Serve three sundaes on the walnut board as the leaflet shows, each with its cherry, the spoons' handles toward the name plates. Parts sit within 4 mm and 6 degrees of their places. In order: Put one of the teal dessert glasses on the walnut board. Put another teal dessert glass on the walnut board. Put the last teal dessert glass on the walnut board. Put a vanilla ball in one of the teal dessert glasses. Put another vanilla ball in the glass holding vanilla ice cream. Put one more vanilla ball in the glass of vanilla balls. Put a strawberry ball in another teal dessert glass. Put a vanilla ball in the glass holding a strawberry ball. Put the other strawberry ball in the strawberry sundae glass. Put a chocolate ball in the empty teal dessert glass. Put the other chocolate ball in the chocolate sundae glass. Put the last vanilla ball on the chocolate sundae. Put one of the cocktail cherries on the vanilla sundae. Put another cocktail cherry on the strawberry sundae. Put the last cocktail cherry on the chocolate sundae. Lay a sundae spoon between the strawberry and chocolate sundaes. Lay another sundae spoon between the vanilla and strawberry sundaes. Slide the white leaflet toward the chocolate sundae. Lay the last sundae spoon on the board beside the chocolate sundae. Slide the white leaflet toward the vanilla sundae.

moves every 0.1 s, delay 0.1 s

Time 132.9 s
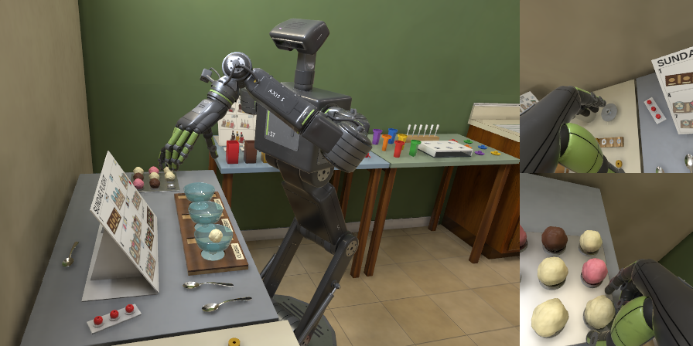C522 R408672665502596471403509523036t515512625i515581625m506543574r490540566l478539560e486574694 L467579461499600500576501565096t515512623i521394624m504394625r487393622l472396602e552565456

hold
hold
Rt500506500i500495500
R501499500
Ri500495500
Rt500504500i500495500
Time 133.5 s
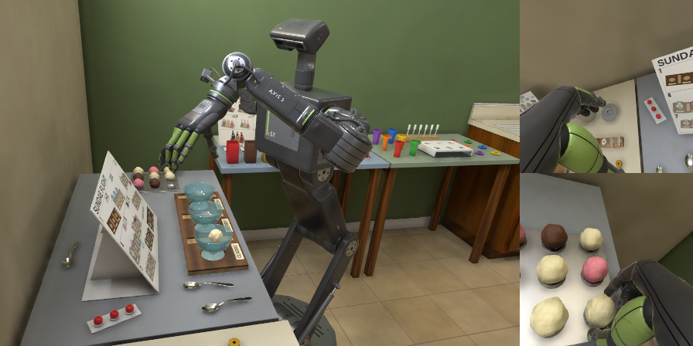C522 R408673665502596471403509523029t515517625i515577625m506543574r490540566l478539560e486576694 L467579461499600500576501565096t515512623i521394624m504394625r487393622l472396602e552565456

Rt500504500i500495500
Rt500504500i500495500
Rt500501500i500498500
Rt500505499i501495499r500500499l501501499
Rt500509498i501490498m500500497r500500497l501500497
Rt500512498i501488498l501500497
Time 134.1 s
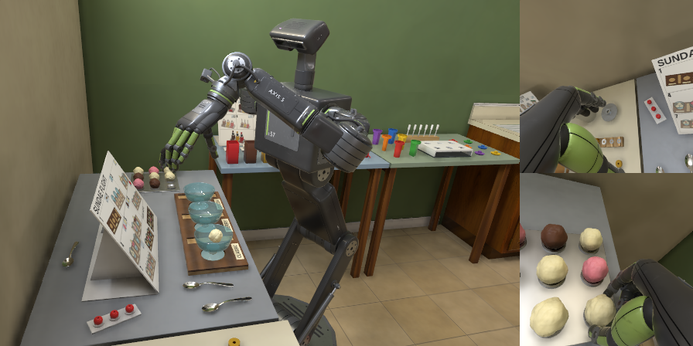C522 R408673665502596471403509523024t515519625i515574626m506543574r490540566l479539560e486576694 L467579461499600500576501565096t515512623i521394624m504394625r487393622l472396602e552565456

R501494500t501511498m500500497r500500497l501500497
R501485500t501512498i501488498m500500497r500500497l501500497
R501474495m500500497
R501463488500499500500m500500497r500500497l500500498
R501461473500496500500
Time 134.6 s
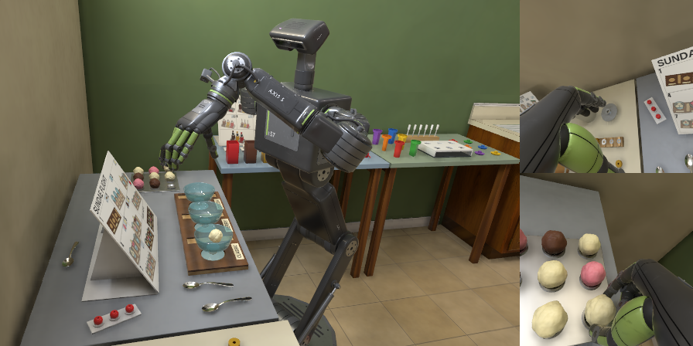C522 R408668664502596471403509523023t515520624i515572625m506544569r490540561l479539555e487572694 L467579461499600500576501565096t515512623i521394624m504394625r487393622l472396602e552565456

R501466456500494500500m500500497r500501497l500501498
R500472445500493499500
R499474441500492499500m500500497r500501498l500501498e485505498
R500475440499491499500e479507496
R501475440499491499500e475508495
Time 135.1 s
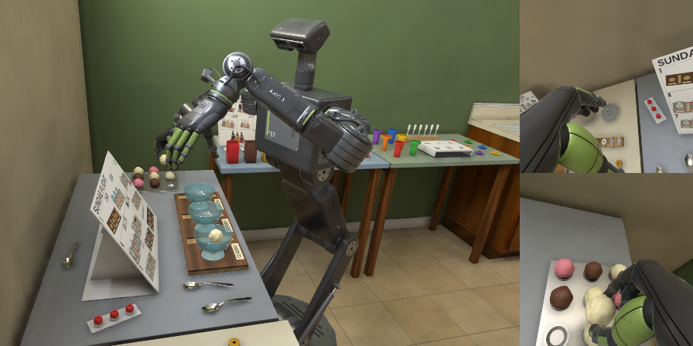C522 R408650642506596472401510513023t515520624i515572625m506544565r490541558l479540552e486568693 L467579461499600500576501565096t515512623i521394624m504394625r487393622l472396602e552565456

R505477440500492499500m500501499r499501499l500501499e470507493
R508480439500492499500e465508490
R511483439499492499500e461511485
R513486439499491499500r500502499l500501500
R516488439500491500500
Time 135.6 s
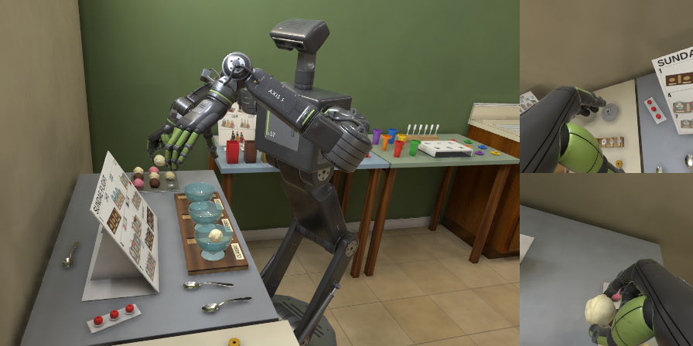C522 R412640610512596473401512497023t515520624i515572625m506544563r490542556l478541551e469572688 L467580461499600500576501565096t515512623i521394624m504394625r487393622l472396602e552565456

R519491439500492500500
R522494440500492499500
R524496440500492499500
R526498441500492499500
R528500442500492499500e456507445
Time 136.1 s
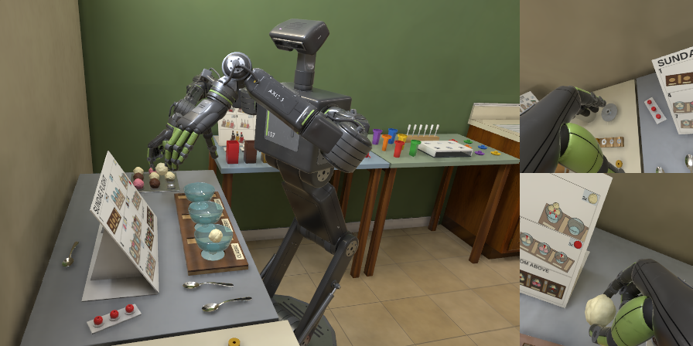C522 R422636578517595475402513482023t515520624i515572625m506545563r490543556l478542551e443577671 L467579461499600500576501565096t515512623i521394624m504394625r487393622l472396602e552565456

R530501444500492499500e462507441
R532502446500491500500e468507438
R536505447500491499500e474509435
R537506448500492499500e480509433
R540507449500492499500e487511431
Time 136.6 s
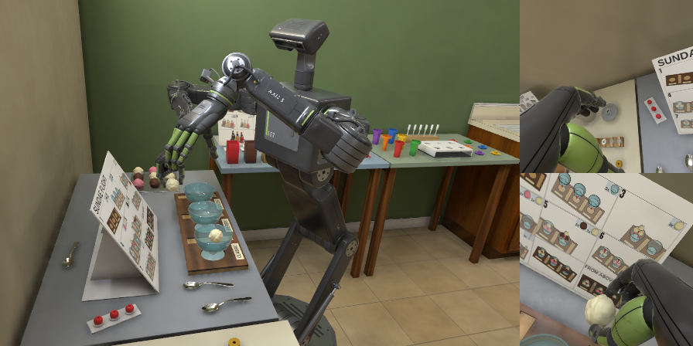C522 R439637548522595479407514467023t515520624i515572625m506545563r490543556l478542551e424581639 L467580461499600500576501565096t515512623i521394624m504394625r487393622l472396602e552565456

R542509451500492500500e493511432
R543510454499492500500
R545512456500492499500
R545513458500492499500
R545513459500492499500e516512443
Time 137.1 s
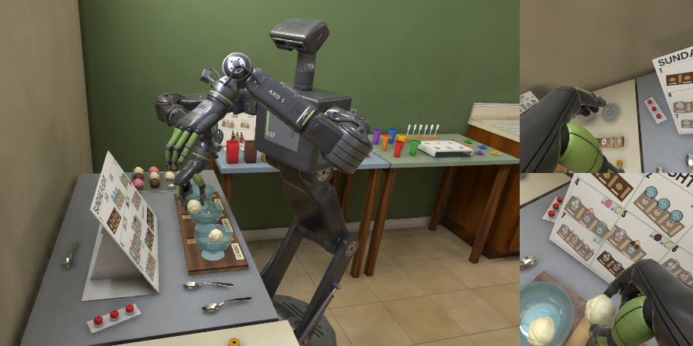C522 R461643523526595483413516454023t515520624i515572625m506545563r490543556l478542551e423588603 L467580460499600500576501565096t515512623i521394624m504394625r487393622l472396602e553565456

R540511465500493499500e518508451
R533509471499494500500
R522506482499496500500
R510502493
hold
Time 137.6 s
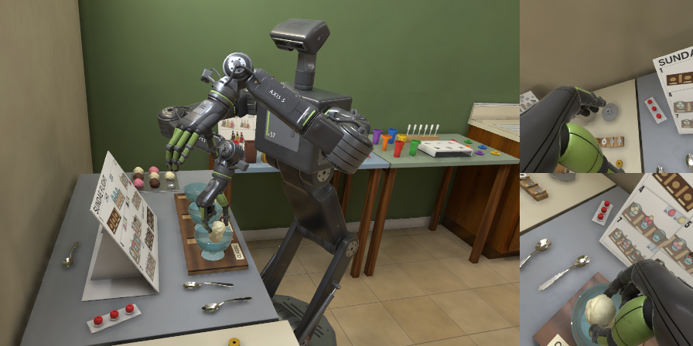C522 R481649506529595487419517444023t515520624i515572625m506545563r490543556l478542551e432593580 L467580460499600500576501565096t515512623i521394624m504394625r487393622l472396602e553565456

hold
hold
hold
hold
R500499503
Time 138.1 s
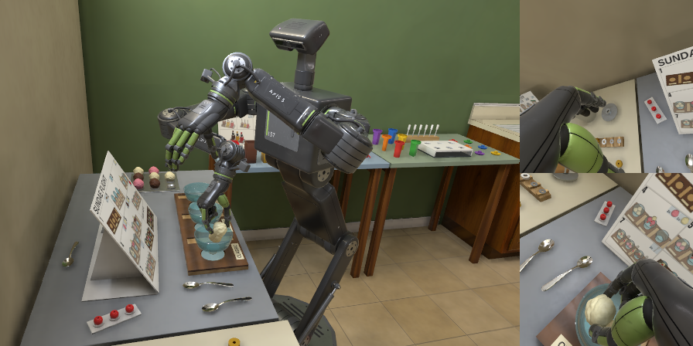C522 R481649505529595487419517444023t515520624i515572625m506545563r490543556l478542551e432594579 L467580460499600500576501565096t515512623i521394624m504394625r487393622l472396602e553565456

hold
hold
hold
R500509502
R501519502
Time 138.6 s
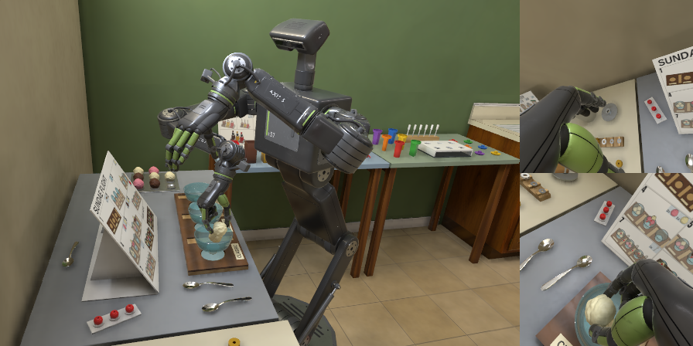C522 R481649506529595486419517444023t515520624i515572625m506545563r490543556l478542551e432594580 L467580460499600500576501565096t515512623i521394624m504394625r487393622l472396602e553565456

R501524502
R500522503e503510501
R499517503
R499511502
R500505501
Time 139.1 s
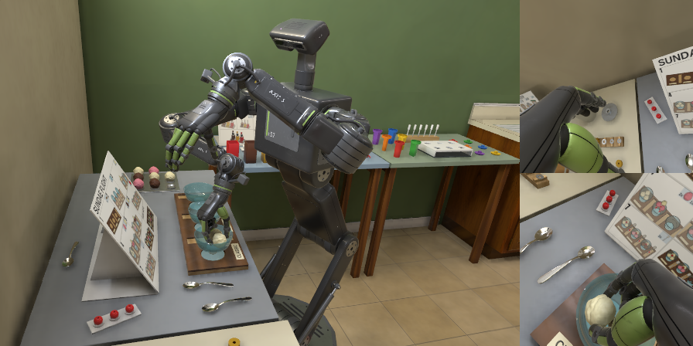C522 R481660506529595487419517444023t515520624i515572625m506545563r490543556l478542551e433599581 L467580460499600500576501565096t515512623i521394624m504394625r487393622l472396602e553565456

hold
hold
hold
hold
hold
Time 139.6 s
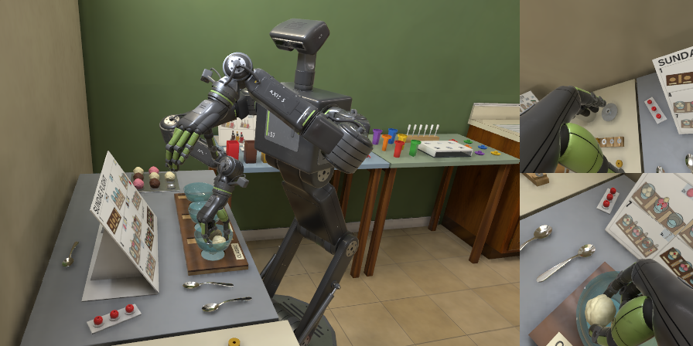C522 R481661506529595486419517444023t515520624i515572625m506545563r490543556l478542551e433600581 L467580460499600500576501565096t515512623i521394624m504394625r487393622l472396602e553565456

Rt501510498i502491498
Rt500504500i500496500
Rt500499500i500501500
Rt500497500i500503500
Rt500496500i500504500
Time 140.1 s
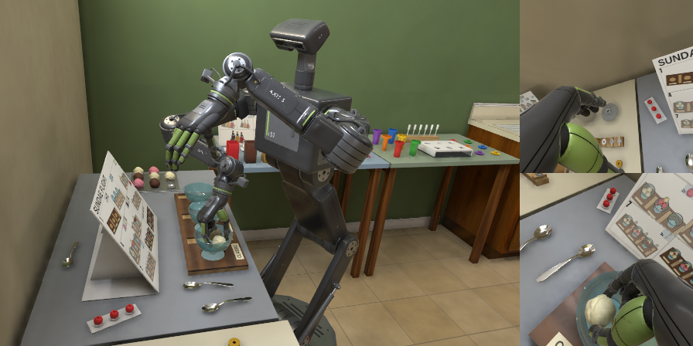C522 R481661506529595486419517444025t515519625i515573626m506545563r490543556l478542551e433600581 L467580460499600500576501565096t515512623i521394624m504394625r487393622l472396602e553565456

hold
Rt500499500i500502500m500499503r500498502l500499502
Rm500500506r500499504l500499503
Rm500500506r500498507l501498505
R501492501m500500506l501499503
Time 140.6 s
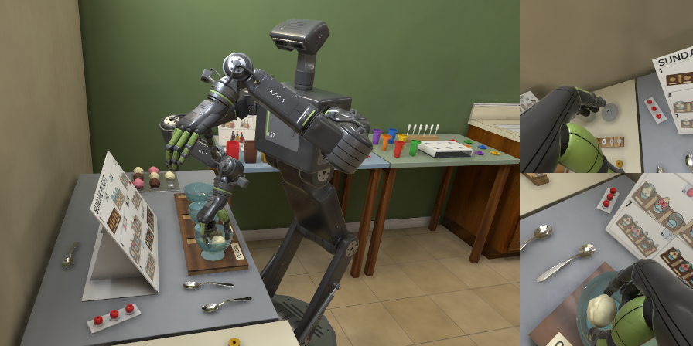C522 R481661506529595486419517444030t515516625i515577626m506544566r490542558l478541552e433600581 L467580460499600500576501565096t515512623i521394624m504394625r487393622l472396602e553565456

R500483502m500499505r500500503l501498503
R497472507501500501500r500500502l500499504
R492465515502501501500m500500502r500500502l501499503e490479508
R481471529502503502500l500500502e484478523
R471483543503504503500r500500502e481482538
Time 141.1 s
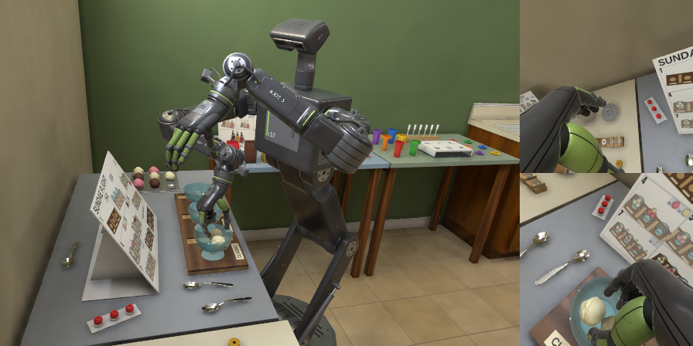C522 R479651509528595488418517445029t515516624i515577626m506543573r490541564l479539559e431595582 L467580460499600500576501565096t515512623i521394624m504394625r487393622l472396602e553565456

R467491551504504503500m500500501r500499501e482487548
R466492553505504503500r500499501e485486552
R466492553505505503500e489486555
R466493552505505503500e494488558
R466494551505505503500e498487561
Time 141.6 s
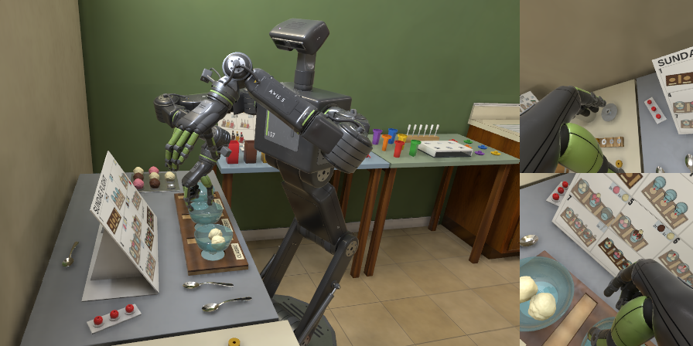C522 R462645534522597492413515453029t515516624i515577626m506543574r490540566l478539559e422586607 L467579461499600500576501565096t515512623i521394624m504394625r487393622l472396602e553565456

R466495551505505503500e504487561
R467496551505504503500e510488561
R467497552505504503500e516490563
R467497552505505503500e522492560
R466497552505505503500e527492557
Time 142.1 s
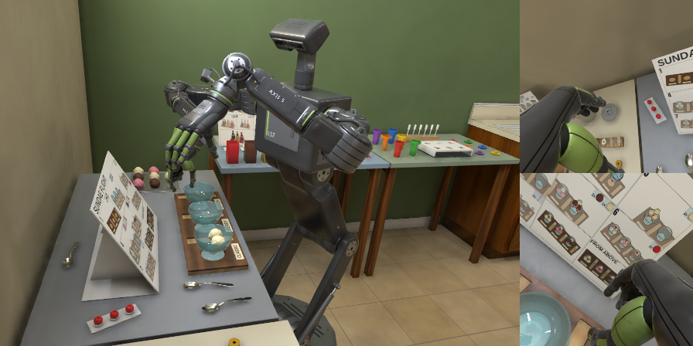C522 R442643561516599498409514461029t515516624i515577626m506543574r490540566l478539559e425580641 L467580461499600500576501565096t515512623i521394624m504394625r487393622l472396602e553565456

R466498550505505503500
R466499550505505503500
R467500550505505502500
R467502551506505502500
R467504550506505503500
